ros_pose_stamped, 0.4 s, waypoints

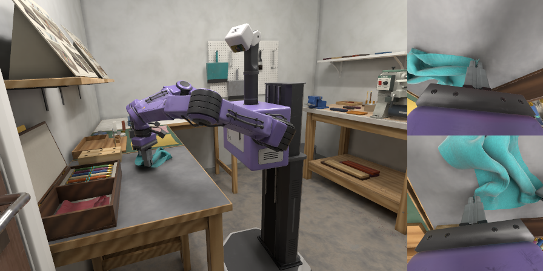R 549 -150 38, 1 8 -100, -24 97 7, 3. L 518 -1 38, -4 -6 -100, 68 73 -7, 3. Base. Camera 487 904 376, -22 -94 -26, -97 24 -5
right_pose: {position: {x: 0.5487, y: -0.1503, z: 0.0377}, orientation: {x: -0.122, y: 0.992, z: 0.039, w: 0.009}}
right_gripper: {position: 0.0027}
left_pose: {position: {x: 0.5182, y: -0.0010, z: 0.0380}, orientation: {x: -0.368, y: -0.929, z: 0.034, w: 0.006}}
left_gripper: {position: 0.0032}
base: {forward: 0.0000, left: 0.0000, turn_left: 0.000}

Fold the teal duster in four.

right_pose: {position: {x: 0.5532, y: -0.1045, z: 0.1384}, orientation: {x: -0.343, y: 0.936, z: -0.032, w: 0.068}}
right_gripper: {position: 0.0056}
left_pose: {position: {x: 0.5272, y: 0.0614, z: 0.1393}, orientation: {x: -0.479, y: -0.876, z: -0.037, w: -0.051}}
left_gripper: {position: 0.0059}
base: {forward: 0.0001, left: 0.0000, turn_left: 0.000}
